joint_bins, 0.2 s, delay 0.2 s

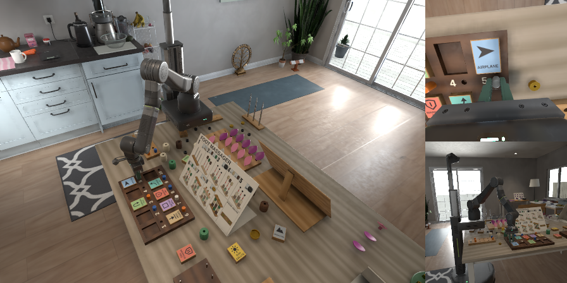R joints 51 63 75 0 41 39, 364 -480 42, 0 0 -100, -100 0 0, 18. Torso joints 532. Base. Camera 1301 -629 1042, -63 42 -65, 53 84 3

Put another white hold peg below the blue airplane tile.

128 128 128 128 128 128 76 128 128 128 128
